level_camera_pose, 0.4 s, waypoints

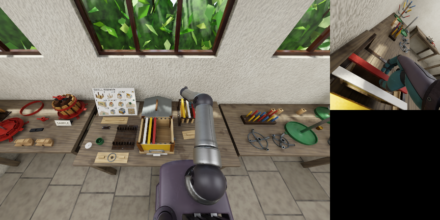R 277 840 692, 0 100 0, 100 0 0, 23, tips 14 28 124, 23 66 125, 6 66 126, -10 41 66, -21 40 59. Base. Head 0 52. Camera 1759, 0 79 61, 100 0 0
R569710423500600500600500500023t500500500i500500500m500500500r500500500l500500500 B500500500 E500500

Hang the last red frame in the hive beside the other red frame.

R569711423500600500600500500018t501505500i500496500m500495500r500500499
